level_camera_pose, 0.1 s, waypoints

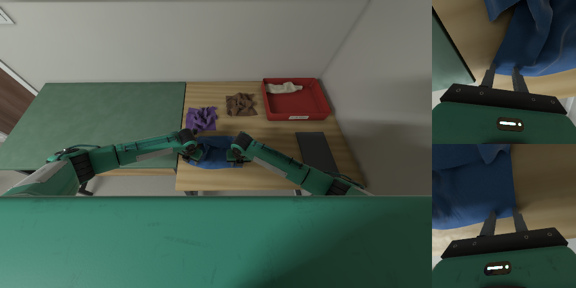R 106 800 341, 1 100 0, 100 -1 0, 36. L -121 800 359, -1 100 -1, 91 1 -42, 36. Base. Head 0 60. Camera 816, 0 87 50, 100 0 0
R527700335501600500600499500036 L470700340499600499591501458036 B500500500 E500500

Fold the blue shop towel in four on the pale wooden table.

R526701335501600500600499499036 L470701340 B499501500
